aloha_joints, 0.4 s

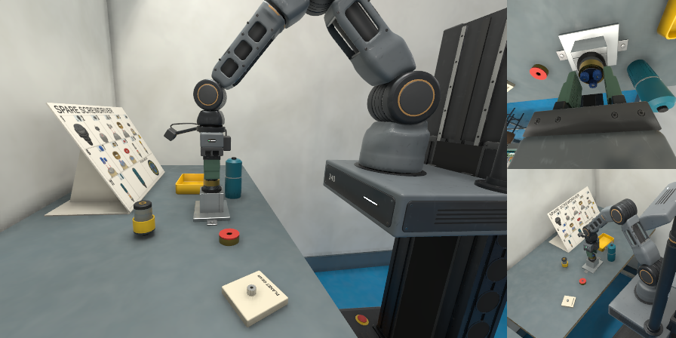R joints 8 36 106 -1 39 -13, 504 -64 111, -1 0 -100, 10 -100 0, 38. Torso joints 504. Base. Camera 469 522 259, -12 -97 -23, -99 12 4
[0.141, 0.627, 1.846, -0.010, 0.678, -0.229, 0.41, 0.504, 0.000, 0.000, 0.000]

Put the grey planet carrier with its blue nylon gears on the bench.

[0.141, 0.647, 1.845, -0.010, 0.658, -0.227, 0.41, 0.504, 0.000, 0.000, 0.000]
